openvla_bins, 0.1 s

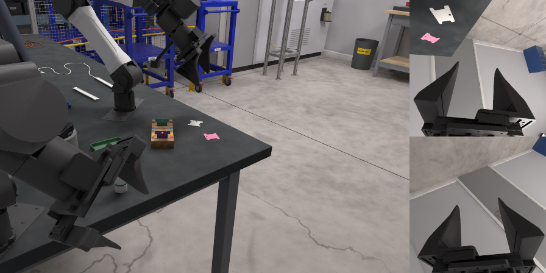R -101 104 446, 71 56 43, 37 -82 44, 75. L -11 -176 997, 67 70 26, 41 -63 66, 70. Camera 409, 5 -90 -44

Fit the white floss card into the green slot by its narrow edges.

128 128 128 128 128 128 255 125 133 127 117 109 130 228
